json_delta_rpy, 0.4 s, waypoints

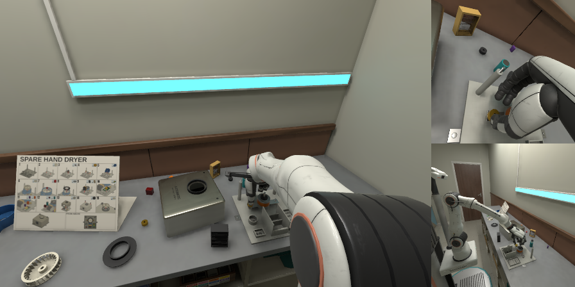R 572 -162 64, 0 -1 -100, 91 -42 0, 29, tips 21 41 177, 34 92 178, 9 92 178, -14 57 94, -31 56 85. Base. Camera 30 134 649, 86 -21 -47, -24 -97 0

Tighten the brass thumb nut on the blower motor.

{"arm": {"position": {"x": -8.4, "y": 4.8, "z": 1.3}, "rotation": {"roll": 0.1, "pitch": 0.1, "yaw": 16.7}, "grip": 0.21, "thumb": {"thumb_x": 0.0, "thumb_y": 1.0, "thumb_z": 0.0}, "index": {"index_x": 0.0, "index_y": -1.0, "index_z": 0.0}, "middle": {"middle_x": 0.0, "middle_y": -1.0, "middle_z": 0.0}, "ring": {"ring_x": 0.0, "ring_y": 0.0, "ring_z": 1.0}, "little": {"little_x": 1.0, "little_y": 0.0, "little_z": 0.0}}, "base": {"forward": 0.1, "left": 0.1, "turn_left": 0.0}}
